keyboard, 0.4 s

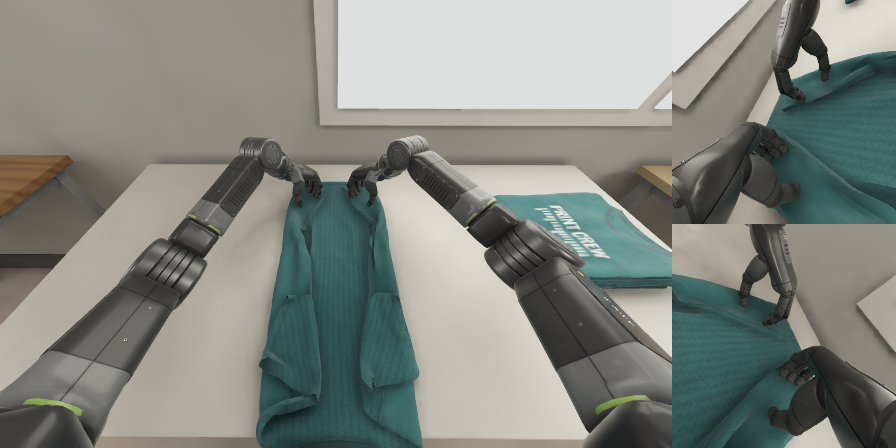R 78 484 534, 0 100 0, -71 0 71, 45, tips 15 17 124, 21 77 125, 4 77 125, -12 77 122, -27 79 109. L -86 485 534, 0 100 -1, -70 -1 -71, 45, tips 15 -17 125, 21 -77 126, 4 -78 126, -12 -78 122, -27 -79 109. Base. Head 0 42. Camera 1308, 0 75 66, 100 0 0

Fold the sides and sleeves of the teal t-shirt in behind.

R> r22 s2 i2 q8 l1 x1 L> d1 r21 s3 i2 e8 j1 x1 thumb 0 0 -1 index 0 1 0 middle 0 1 -1
